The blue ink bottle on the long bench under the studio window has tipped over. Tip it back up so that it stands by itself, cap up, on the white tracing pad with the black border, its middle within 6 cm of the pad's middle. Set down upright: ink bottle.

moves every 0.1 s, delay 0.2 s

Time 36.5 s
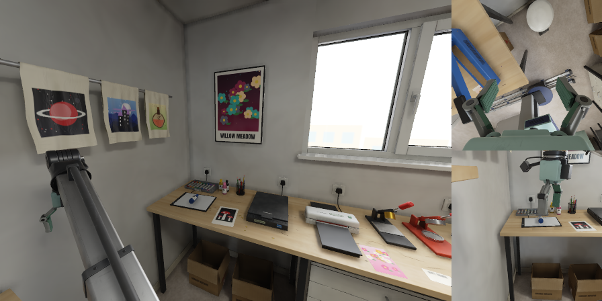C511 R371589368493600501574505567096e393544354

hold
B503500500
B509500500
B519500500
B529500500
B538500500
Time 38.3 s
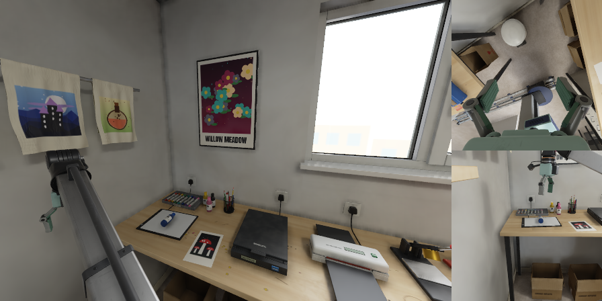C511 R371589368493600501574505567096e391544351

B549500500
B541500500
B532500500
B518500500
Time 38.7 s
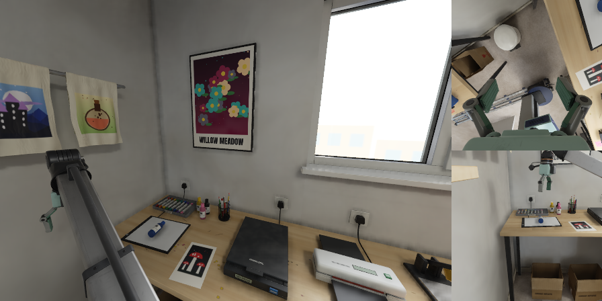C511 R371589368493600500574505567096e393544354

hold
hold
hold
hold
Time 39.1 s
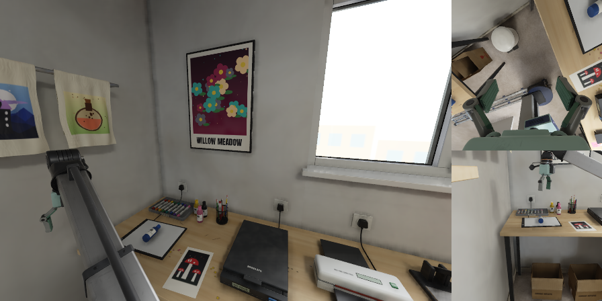C511 R371589368493600500574505567096e393544355

hold
R504502511502504502500
R510504524504508504500
R517508541506513506500
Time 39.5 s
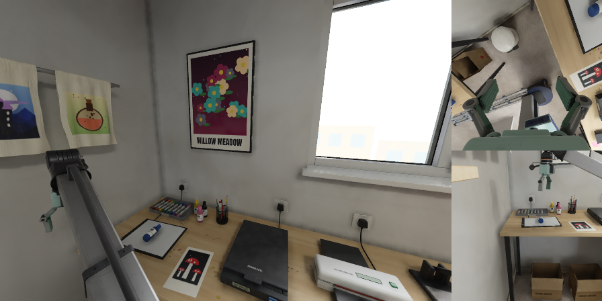C511 R371589368493600501575505567096e393544354

R521512553507517508500
R523516560508519509500
R525519562507520510500
R525522562507520510500
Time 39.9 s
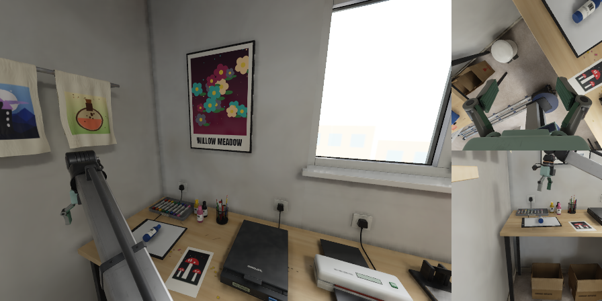C511 R376592381487599508583506555096e399546360

R525525561505520510500
R524529559505520510500
R523532557504520510500
R523536555503519509500
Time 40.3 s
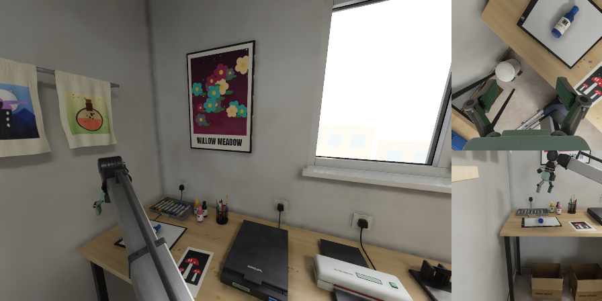C511 R384599401479596519593513536096e411554373

R522538554501519509500
R521541551500519509500
R520545549500519509500
R519548546499519509500
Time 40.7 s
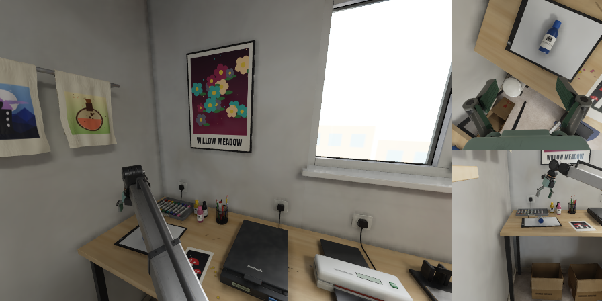C511 R392611420474593526596522515096e420565385

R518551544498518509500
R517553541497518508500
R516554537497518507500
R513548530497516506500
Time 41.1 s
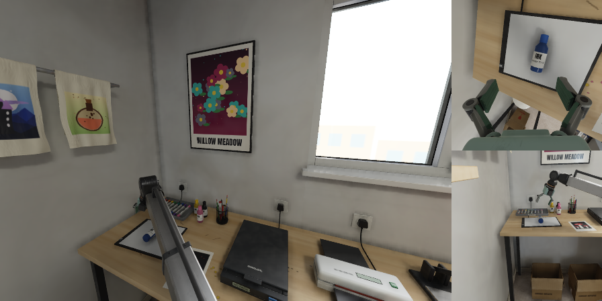C511 R398627435471591531594532494096e428580397

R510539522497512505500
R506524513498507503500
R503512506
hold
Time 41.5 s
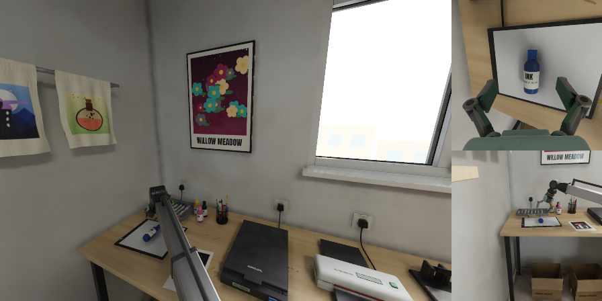C511 R402642445470590532590538477096e432595406

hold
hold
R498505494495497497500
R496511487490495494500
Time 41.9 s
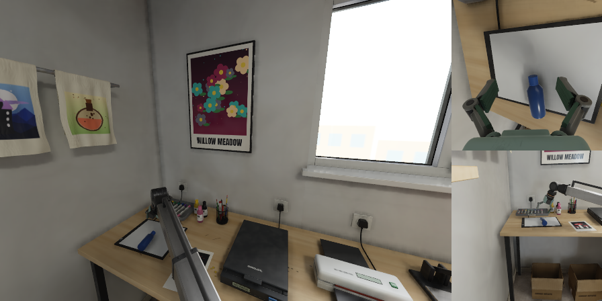C511 R402644446470590532589538475096e433598407

R494518481486492492500
R494523479485492491500
R494526479485491492500
R493528481485491492500
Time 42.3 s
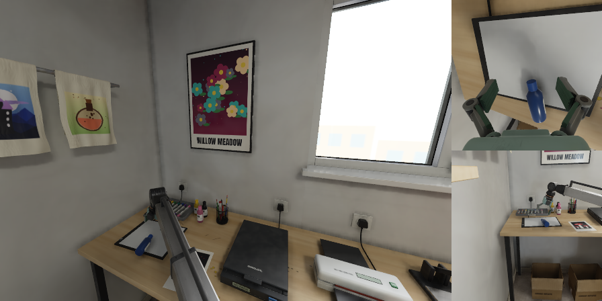C511 R401648442474594521592530477096e430599409

R494525486486492493500
R495521490488493494500
R497514494
R498510497496498498460
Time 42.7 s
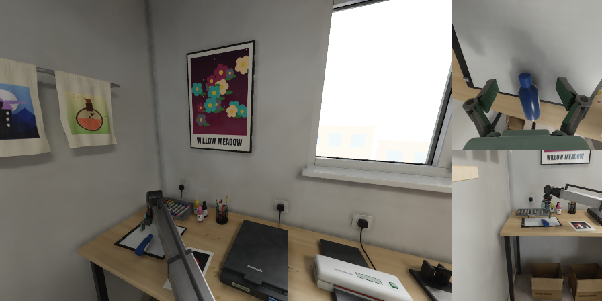C511 R399656436482598503597519482096e424604413

R499506499498499499460
R499504500499500500460
R500502500500500500460
R500501500500500500460
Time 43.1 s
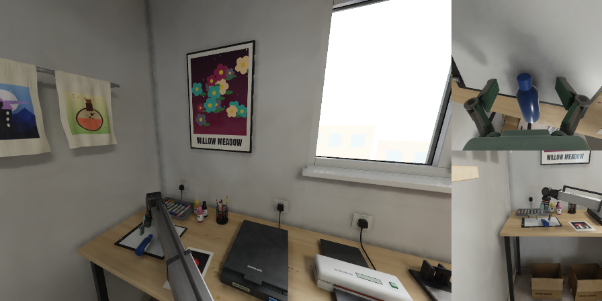C511 R398660435484599498597515484088e422607416

R500500500500500500460
R500500500500500500460
R500500500500500500471
hold
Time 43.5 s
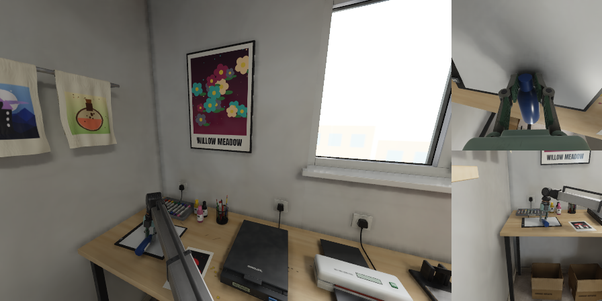C511 R398660435484599497597515484023e422608416

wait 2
R500500500500500500540
R500500500500500500540
R500500500500500500540
R500500500500500500540
R500500500500500500540
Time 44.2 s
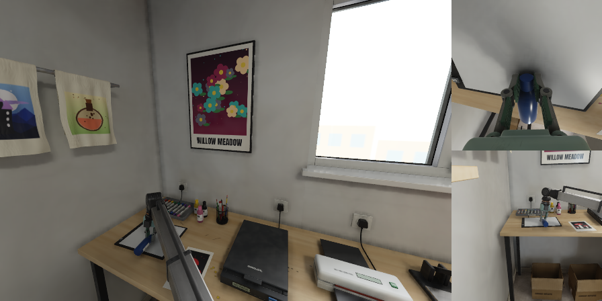C511 R398660435484599498597515484027e422608416

R500500500500500500533
hold
hold
R501497500502500501500
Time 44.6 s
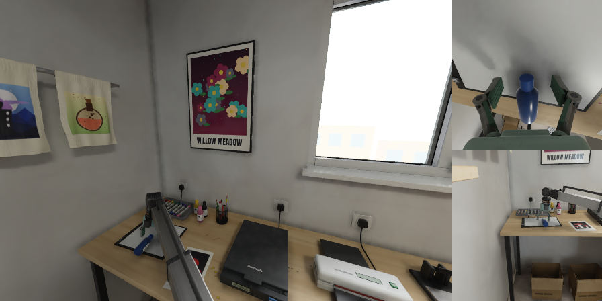C511 R398660435484599498597515484092e422608416

R502491499505501503500
R504483498509502505500
R505476498513503506500
R506472497516503507500
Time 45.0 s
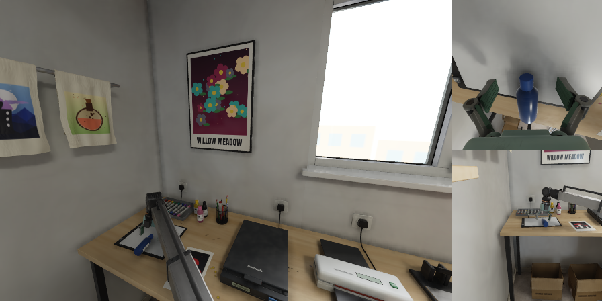C511 R399659435483599499597517484096e423607415

R507469497518503508500
R507470497517503508500
R506474498515503507500
R504481499511502505500
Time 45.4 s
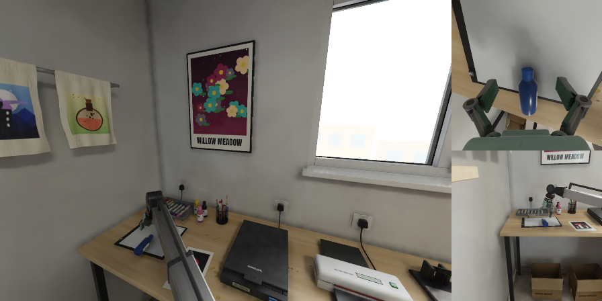C511 R400651434476596516595527484096e428601405

hold
hold
R500499500501500501500
hold
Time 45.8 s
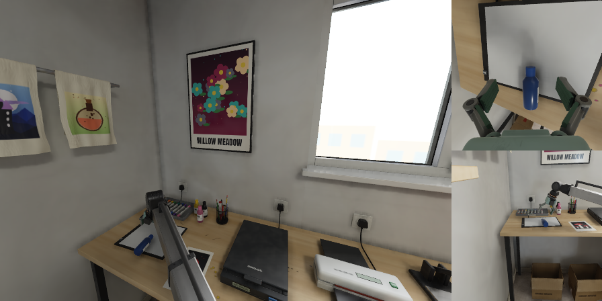C511 R402643433470591530593535486096e433597397

hold
R496511494493499497500
R492522487486498493500
R488534483480497491500
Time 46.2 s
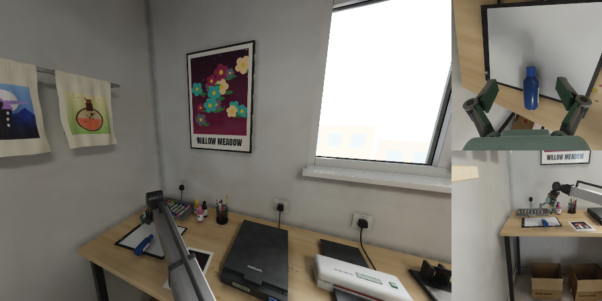C511 R402643433470590530592536487096e434597396

R487538482478496490500
R490534486480497491500
R493527490483497492500
R496517494
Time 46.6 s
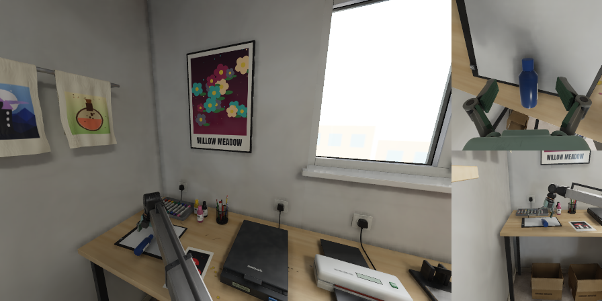C511 R399652429477596513595525484096e427602402

R498510497495499498460
R499506499498500499460
R499503500499500500460
R499502500500500500460
